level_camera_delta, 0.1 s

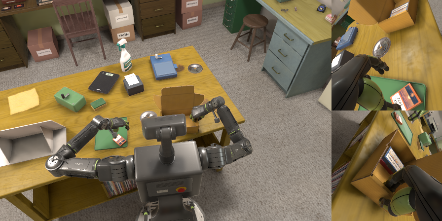R 159 1313 1033, -4 96 27, -99 -1 -11, 5, tips 15 36 124, 23 56 125, 6 56 125, -10 43 56, -22 41 51. L -311 1277 918, -5 100 6, -71 1 -70, 76, tips 15 -1 124, 24 -92 126, 7 -93 126, -10 -40 66, -21 -39 60. Base. Camera 2125, -2 76 65, 100 3 0

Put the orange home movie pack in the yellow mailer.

R500500500500500500495t502512496i499493498m499494498r500499500l501499501 L477520493500493500499t500500500i500500500m500500500r500500500l500500500 B500500500
